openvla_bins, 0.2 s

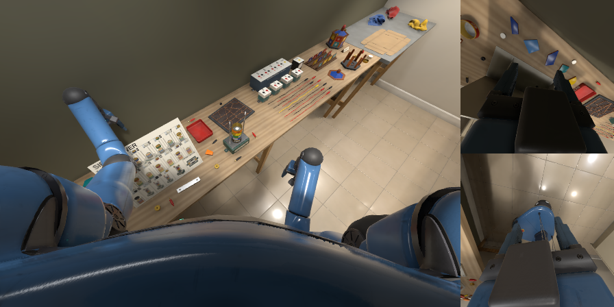R 309 123 779, 0 49 87, 88 41 -23, 69. L -563 -96 762, 1 48 87, 45 -78 43, 75. Base. Camera 840, 0 -48 -87

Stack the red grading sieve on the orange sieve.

128 128 128 128 128 128 186 93 156 117 129 106 88 205 128 128 128
